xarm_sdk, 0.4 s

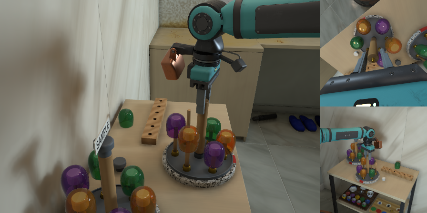R 532 -270 976, -1 0 -100, 38 93 0, 38. Camera 620 371 1316, 4 -88 -47, -100 -4 0
arm.set_servo_cartesian([532.0, -270.1, 976.0, -179.7, -0.3, 157.9])
arm.set_gripper_position(293)

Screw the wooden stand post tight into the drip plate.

arm.set_servo_cartesian([531.2, -270.0, 976.5, -180.2, -0.1, 215.0])
